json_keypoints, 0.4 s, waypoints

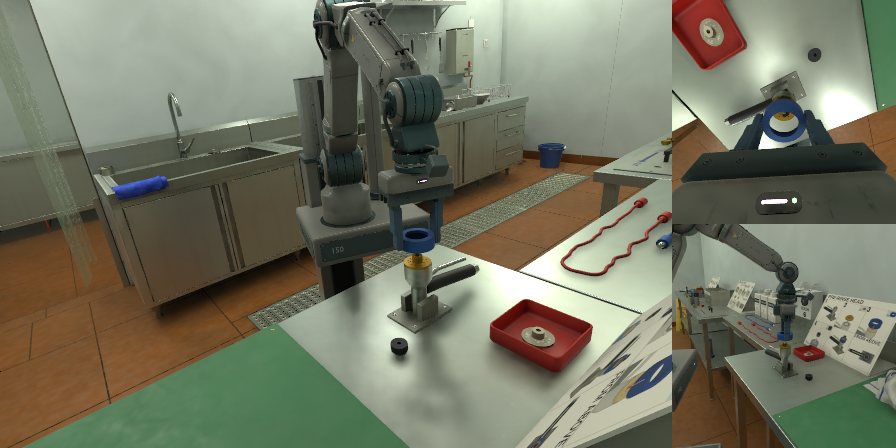R 547 -9 933, 0 -1 -100, 0 -100 1, 57. Base. Camera 1093 -266 1205, -91 20 -36, 26 96 -11
{"arm": {"points": [547.9, -8.2, 1052.8, 547.4, 29.5, 932.5, 547.3, -47.9, 933.2]}, "base": [0.0, 0.0, 0.000]}

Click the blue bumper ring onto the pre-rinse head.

{"arm": {"points": [547.7, -8.7, 1046.8, 547.4, 24.5, 926.7, 547.4, -42.8, 926.9]}, "base": [0.2, 0.0, 0.000]}
